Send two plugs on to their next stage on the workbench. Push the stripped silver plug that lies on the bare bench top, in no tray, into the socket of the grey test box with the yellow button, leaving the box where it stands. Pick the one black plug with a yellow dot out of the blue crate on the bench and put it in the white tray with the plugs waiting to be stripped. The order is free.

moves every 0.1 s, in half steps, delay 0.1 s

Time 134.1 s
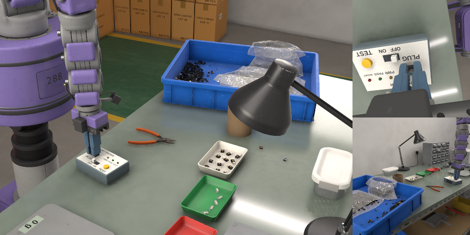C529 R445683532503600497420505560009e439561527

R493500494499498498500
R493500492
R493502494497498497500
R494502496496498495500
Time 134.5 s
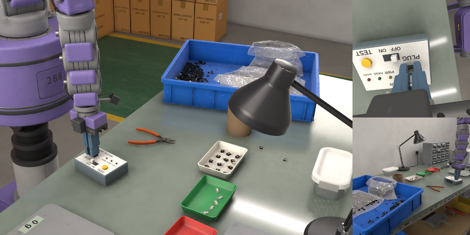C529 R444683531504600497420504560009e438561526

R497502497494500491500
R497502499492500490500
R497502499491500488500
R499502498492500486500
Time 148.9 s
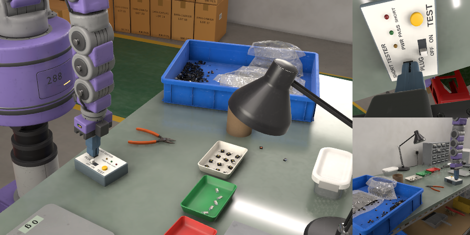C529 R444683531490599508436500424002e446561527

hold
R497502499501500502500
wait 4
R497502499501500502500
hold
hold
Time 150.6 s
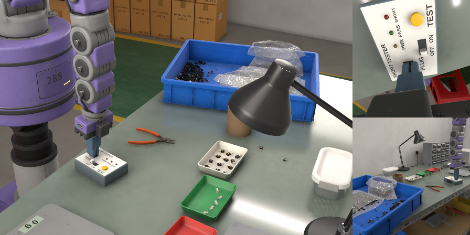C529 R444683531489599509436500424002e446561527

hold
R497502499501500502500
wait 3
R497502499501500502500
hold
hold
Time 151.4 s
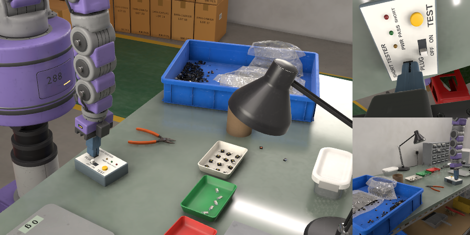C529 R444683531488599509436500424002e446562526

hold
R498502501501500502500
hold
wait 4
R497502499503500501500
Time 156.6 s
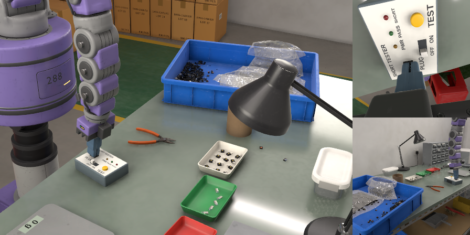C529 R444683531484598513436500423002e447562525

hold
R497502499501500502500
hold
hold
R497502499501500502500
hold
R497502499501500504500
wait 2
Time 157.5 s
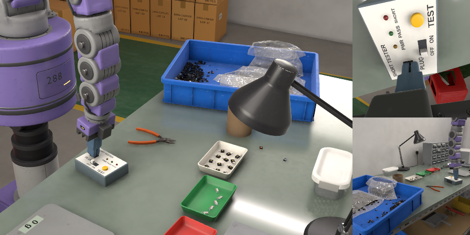C529 R444683531483598513436500423002e448562525

hold
hold
hold
R497502499503500501500
hold
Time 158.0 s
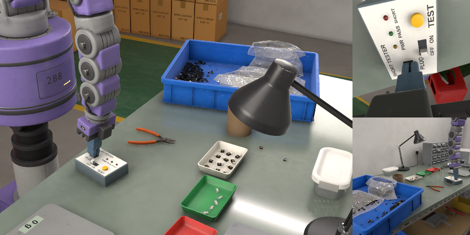C529 R444683531483598514436500423002e448562525

hold
hold
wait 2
R499502498501500502500
hold
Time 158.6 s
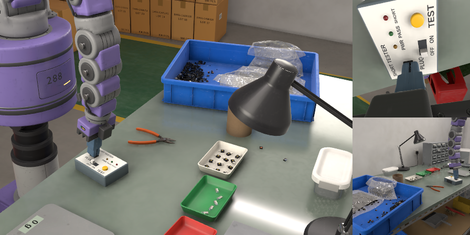C529 R444683531482597515436500423002e447563525

hold
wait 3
R497502499501500502500
hold
hold
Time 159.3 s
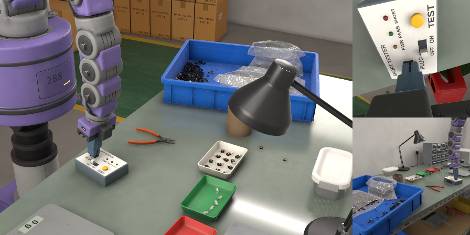C529 R444683531482597515436500423002e448563525

hold
hold
R497500499501500502500
hold
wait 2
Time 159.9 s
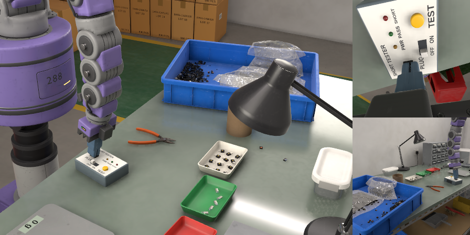C529 R444683531481597515436500423002e448563525

hold
hold
R498500501501502502500
hold
R497500499501500502500
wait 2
R497500499501500502500
hold
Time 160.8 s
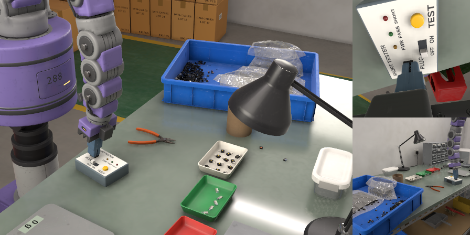C529 R444683531481597516436500424002e448563525

R497500499501500502500
hold
R497500499501500502500
hold
R497500499501500502500
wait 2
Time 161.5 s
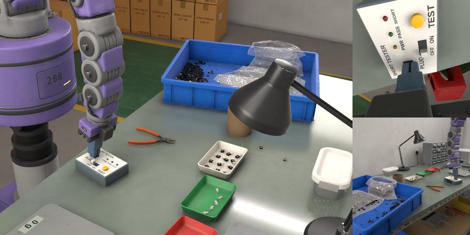C529 R444683531480597517436500423002e448563524

R497500499501500502500
hold
hold
R497500499501500502500
hold
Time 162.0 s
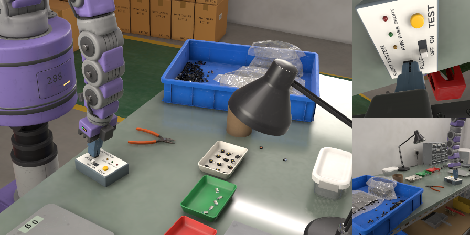C529 R444683531479596517436500423002e449563524

hold
R497500499501500502500
hold
hold
hold
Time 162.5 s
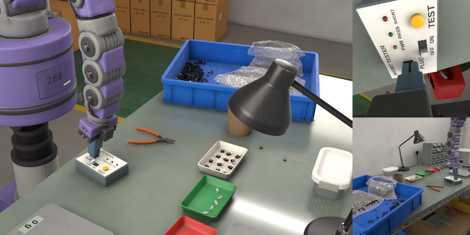C529 R444683531479596517436500423002e449563524

R497498499501500502500
hold
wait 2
R497500499501500502514
hold
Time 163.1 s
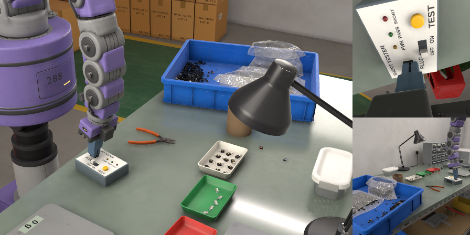C529 R444683531478596517436500423002e449563524

hold
hold
R499498498496500495500
R500498496490502487500
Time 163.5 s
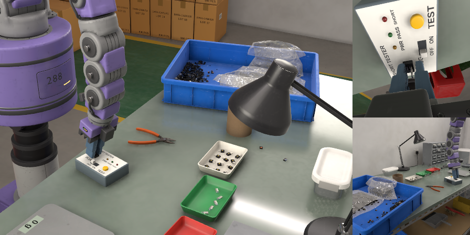C529 R444683531478596518436499423016e449564524

R500498496486502480500
R499500498483500479500
R499500498481500480500
R496500500484500483500
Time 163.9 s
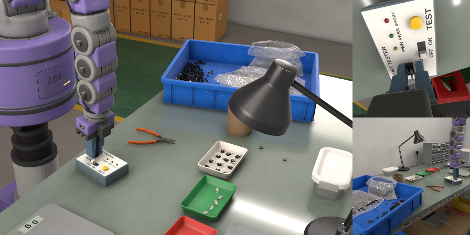C529 R445683530490599508435500424016e446561527

R497500497490500487500
hold
R497500499499500498500
R497500499
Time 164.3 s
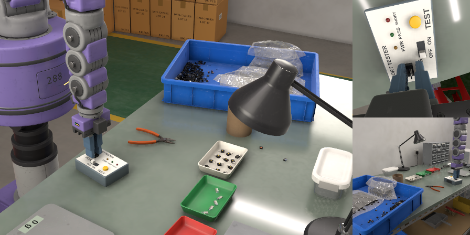C529 R445683530499600500435500424016e444561529

hold
hold
R502494499
R502490499499500498500
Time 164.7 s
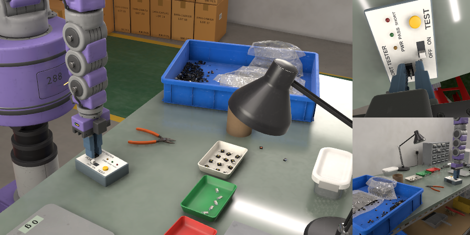C529 R445683530500600500435500424016e444561529

R501490497
R501494497
R501496497
hold
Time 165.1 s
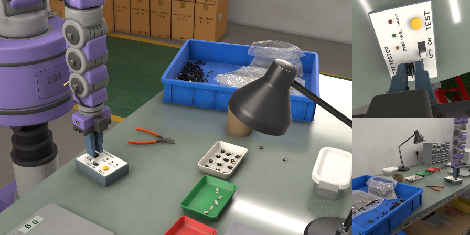C529 R446682530500600499435500424016e444559529

R497498499500500500484
hold
hold
hold
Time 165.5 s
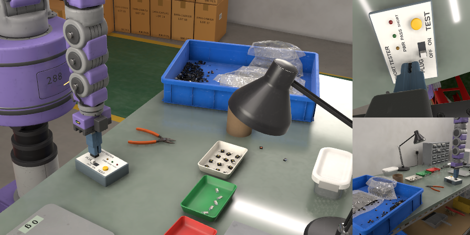C529 R446681530500600499435500424001e444559530

hold
hold
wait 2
R498498501497500499500
R498494501497500497500
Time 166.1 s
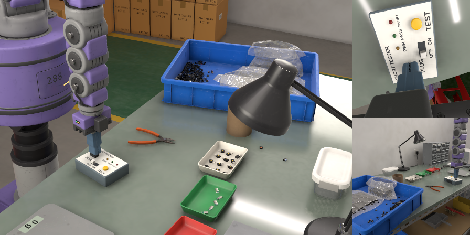C529 R446681530500600499435500424000e444559530

R501494502495500493500
R501498502495500493500
R499500503496500495500
R496502501496500495500
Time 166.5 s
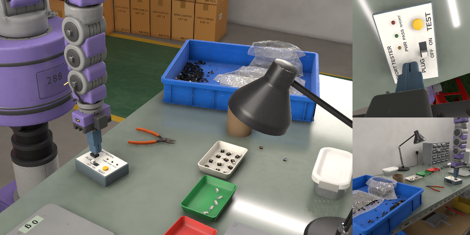C529 R446681530504600496435499424000e444558532

hold
hold
hold
R498500501
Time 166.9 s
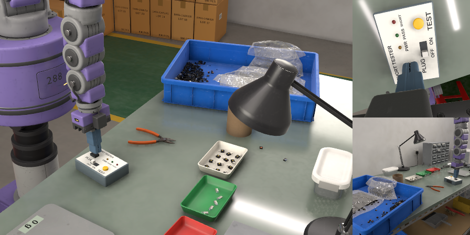C529 R446681531506600494435499424000e444559532

hold
hold
R497502499
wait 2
R498500501
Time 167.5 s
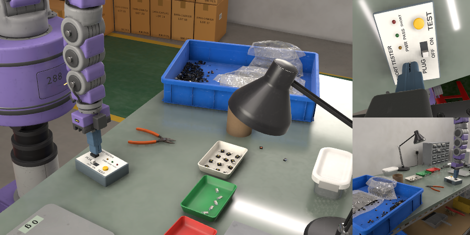C529 R446682531506600494435499424000e444559532

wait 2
R497500499
hold
R497502499503500501500
R497504499507500506500
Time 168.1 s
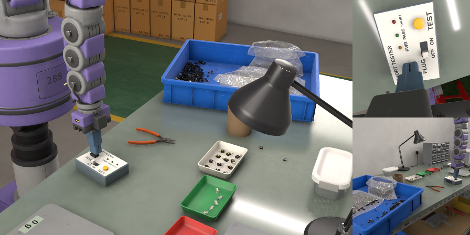C529 R446682531505600494435499424000e445559532

R497506499507502508500
R499508498505500507500
R499508498
R499506498500500500500
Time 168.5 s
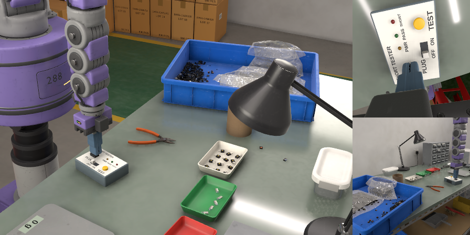C529 R446682531500600499435499424001e445560531

R499506498499502496500
R497506499494506491500
R497506499492510490500
R497504499493512492500
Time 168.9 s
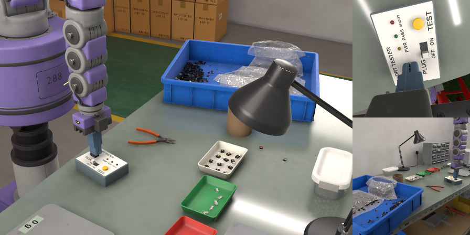C529 R446682531504600496433500426000e445560531

R497502499496510495500
R496502500
R496502500500502500500
hold
hold
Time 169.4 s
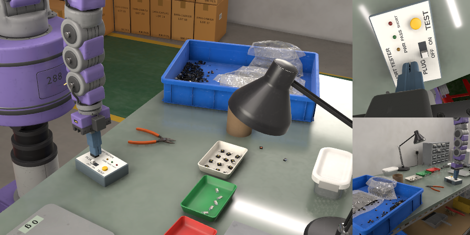C529 R446683530506600493429500430000e445561532

R497504499503496503500
R497506499507492506500
R498506501507492508500
R497506499505494507500
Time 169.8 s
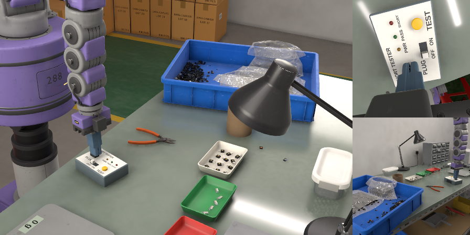C529 R446683530504600496431500428000e445561531

R497506499504496505500
hold
hold
R497504499500494500500
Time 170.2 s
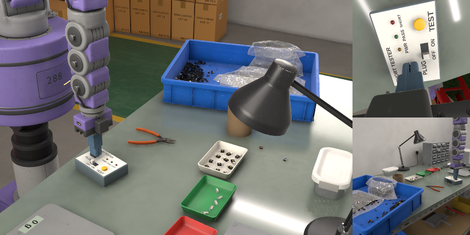C529 R446683531500600499433499426000e445561530

R497504499502488499500
R497504499502486499500
R497502499500486500500
R498502501500488500500
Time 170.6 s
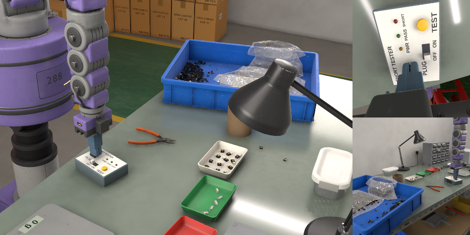C529 R446683531500600500438500421000e445561529

R498502501500488500500
hold
hold
R497502499500504500500
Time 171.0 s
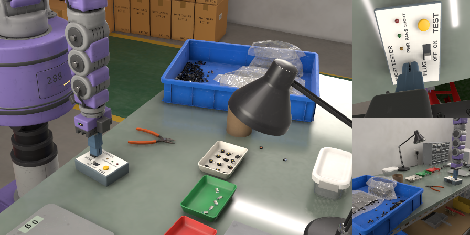C529 R446683531500600500444500417000e445560530

R497502499497508499512
R497502499497506499500
hold
hold
